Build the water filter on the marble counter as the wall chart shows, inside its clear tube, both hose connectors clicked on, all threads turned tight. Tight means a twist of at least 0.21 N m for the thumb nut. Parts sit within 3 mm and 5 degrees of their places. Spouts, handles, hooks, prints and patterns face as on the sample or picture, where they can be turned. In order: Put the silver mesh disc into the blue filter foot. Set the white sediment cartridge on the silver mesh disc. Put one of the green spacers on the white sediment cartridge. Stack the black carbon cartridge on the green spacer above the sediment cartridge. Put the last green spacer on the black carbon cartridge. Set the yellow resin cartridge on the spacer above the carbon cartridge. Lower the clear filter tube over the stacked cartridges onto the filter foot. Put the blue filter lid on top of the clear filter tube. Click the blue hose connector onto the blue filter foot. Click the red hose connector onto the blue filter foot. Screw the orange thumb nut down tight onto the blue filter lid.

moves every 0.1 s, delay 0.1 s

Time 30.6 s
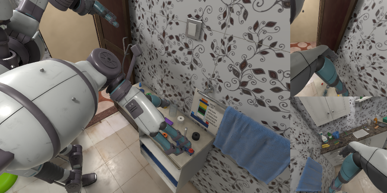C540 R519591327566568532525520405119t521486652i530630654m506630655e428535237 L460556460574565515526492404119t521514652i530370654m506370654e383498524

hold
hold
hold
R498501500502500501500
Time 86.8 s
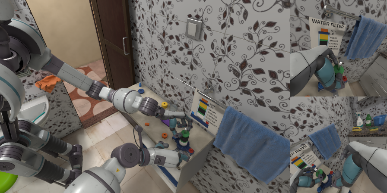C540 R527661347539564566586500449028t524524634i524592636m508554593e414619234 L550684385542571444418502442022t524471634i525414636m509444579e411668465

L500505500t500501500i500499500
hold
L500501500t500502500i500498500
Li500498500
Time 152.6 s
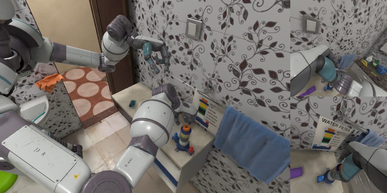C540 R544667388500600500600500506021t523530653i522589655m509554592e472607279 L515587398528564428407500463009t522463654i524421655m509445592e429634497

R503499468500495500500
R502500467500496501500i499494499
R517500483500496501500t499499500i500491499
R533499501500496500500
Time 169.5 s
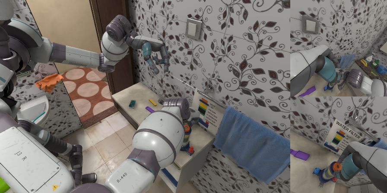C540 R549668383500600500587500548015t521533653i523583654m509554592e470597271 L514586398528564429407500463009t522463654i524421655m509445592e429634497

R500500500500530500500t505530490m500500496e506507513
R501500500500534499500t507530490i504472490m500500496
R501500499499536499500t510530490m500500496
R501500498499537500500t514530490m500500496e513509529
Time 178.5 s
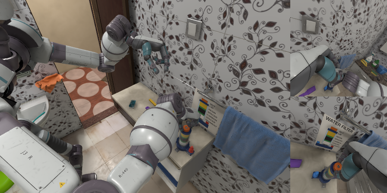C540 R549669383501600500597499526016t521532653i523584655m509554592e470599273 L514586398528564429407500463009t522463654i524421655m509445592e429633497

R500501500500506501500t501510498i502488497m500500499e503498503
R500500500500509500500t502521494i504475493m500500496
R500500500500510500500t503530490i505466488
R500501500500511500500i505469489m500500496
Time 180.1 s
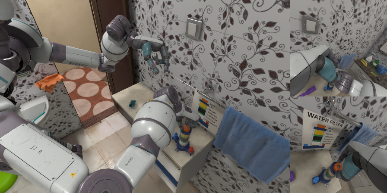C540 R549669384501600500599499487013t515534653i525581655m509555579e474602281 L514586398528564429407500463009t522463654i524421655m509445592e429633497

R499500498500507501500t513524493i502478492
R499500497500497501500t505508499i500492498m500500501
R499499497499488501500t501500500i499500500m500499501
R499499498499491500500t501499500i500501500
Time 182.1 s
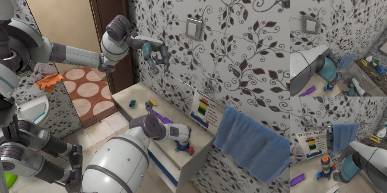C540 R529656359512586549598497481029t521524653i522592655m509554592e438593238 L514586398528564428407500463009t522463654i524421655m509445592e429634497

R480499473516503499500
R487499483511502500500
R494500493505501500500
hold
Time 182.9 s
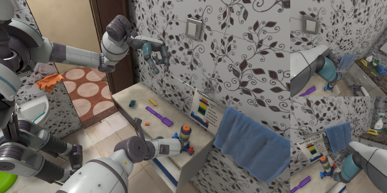C540 R523655352516577562597498478029t521524653i522592655m509554592e426588230 L514586398528564429407500463009t522463654i524421655m509445592e429634497

hold
R501501501
hold
hold
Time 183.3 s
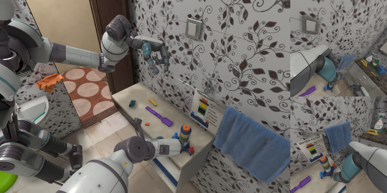C540 R523655352516577562597498478029t521524653i522592655m509554592e426588231 L514586398528564429407500463009t522463654i524421655m509445592e429634497

R500501500
hold
R500500500
hold
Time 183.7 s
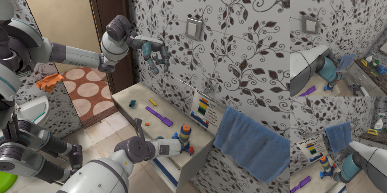C540 R523655352516577562597498478029t521524653i522592655m509554592e426588231 L514586398528564429407500463009t522463654i524421655m509445592e429634497

hold
hold
hold
hold
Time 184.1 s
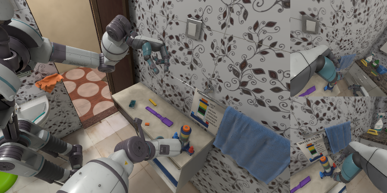C540 R523655352516577562597498478029t521524653i522592655m509554592e426588231 L514586398528564429407500463009t522463654i524421655m509445592e429634497

hold
hold
hold
hold
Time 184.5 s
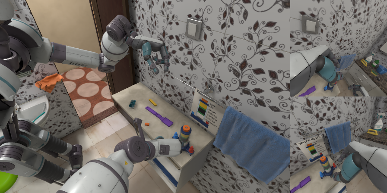C540 R523655352516577562597498478029t521524653i522592655m509554592e426588231 L514586398528564429407500463009t522463654i524421655m509445592e429634497

done
